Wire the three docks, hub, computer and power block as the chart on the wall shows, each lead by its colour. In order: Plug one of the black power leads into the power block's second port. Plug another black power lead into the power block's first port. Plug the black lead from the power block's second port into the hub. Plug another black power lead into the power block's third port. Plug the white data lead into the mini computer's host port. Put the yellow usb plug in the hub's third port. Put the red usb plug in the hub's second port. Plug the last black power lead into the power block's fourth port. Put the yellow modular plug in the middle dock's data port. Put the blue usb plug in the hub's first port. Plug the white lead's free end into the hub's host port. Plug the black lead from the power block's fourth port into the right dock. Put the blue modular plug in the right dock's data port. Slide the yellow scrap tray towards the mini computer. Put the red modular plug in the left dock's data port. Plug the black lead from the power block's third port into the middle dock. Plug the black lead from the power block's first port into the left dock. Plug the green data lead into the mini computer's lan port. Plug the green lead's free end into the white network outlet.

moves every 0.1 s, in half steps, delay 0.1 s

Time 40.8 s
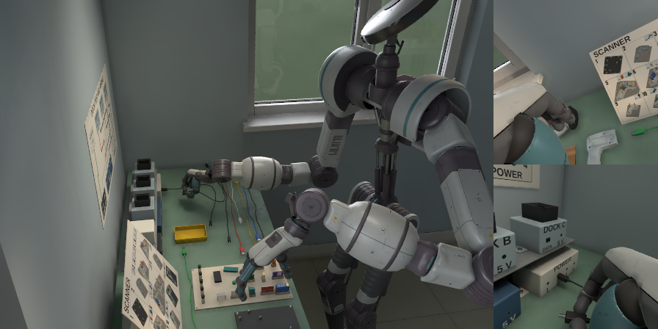C529 R431778693452588498461482590000t525544633i527571635m509556579e585746687 L515712480500600500589500546119t521514652i530370654m506370654e645683455

R431516568513548504500e394496442
R439532544511542502500
R447544520509534502500
R460546503506524501500
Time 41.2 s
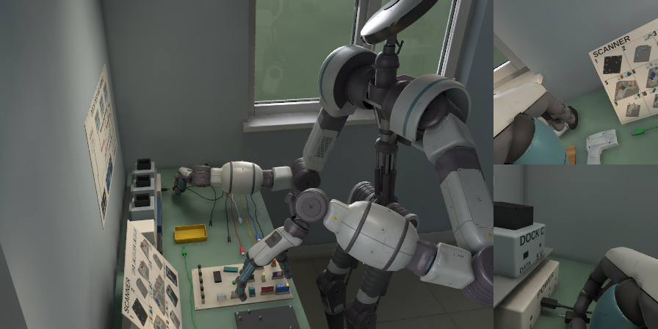C529 R418783705453586517491476597000t525544633i527571635m509556579e565745677 L515712480500600500589500546119t521513652i530370654m506370654e645683455

R473536497506514499500
R485520497504508499500
R496508499t502515492i503484491
Rt501511495i502488494m500500499
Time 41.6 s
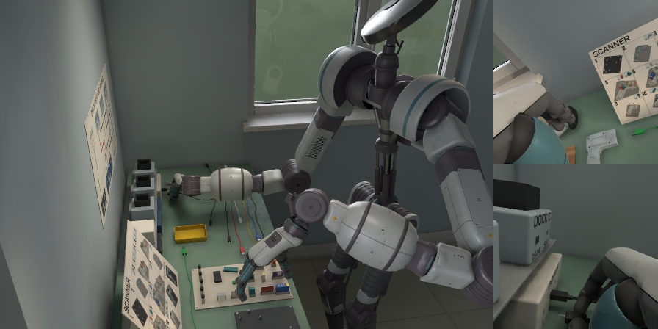C529 R413789706455586525500473596000t525544633i527571635m509556579e554743671 L515712480500600500589500546119t521514652i530370654m506370654e645683455

Rt500507497i501492496m500500498
Rm500500499
R491500498500500502500
R481500497m500500501
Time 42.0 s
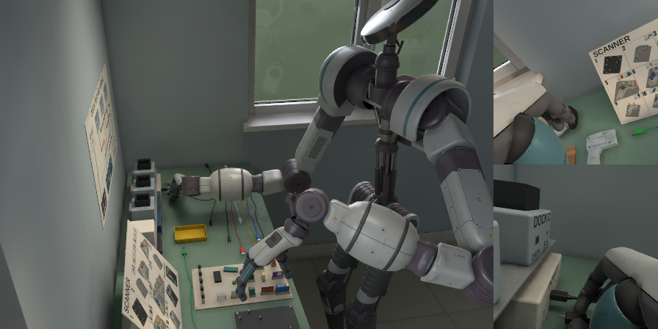C529 R413789705455586525500473596000t524544633i527571636m509556577e554743670 L515712480500600500589500546119t521514652i530370654m506370654e645683455

R479498498
R484500499
R487498498
R487498498
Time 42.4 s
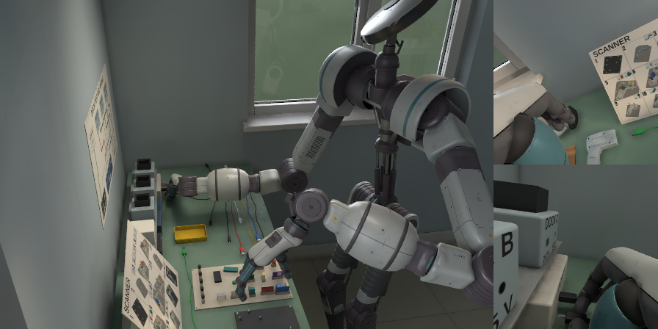C529 R410789705454585525501472596000t524544633i527571636m509556578e550742670 L515712480500600500589500546119t521514652i530370654m506370654e645683455

R489500498
R491500498
R495500497
Rt501509496i502490495
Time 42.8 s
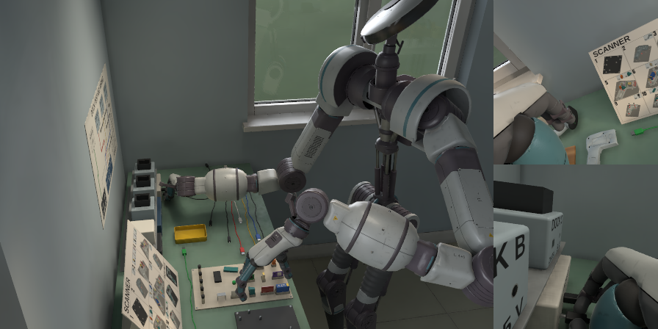C529 R408789705454585525501472596000t524544633i527571636m509556578e548741669 L515712480500600500589500546119t521514652i530370654m506370654e645683455

Rt502511495i503488494
Rt502513494i503487493
R496500499t502515492i503484491
R491500498t502517492i502483490
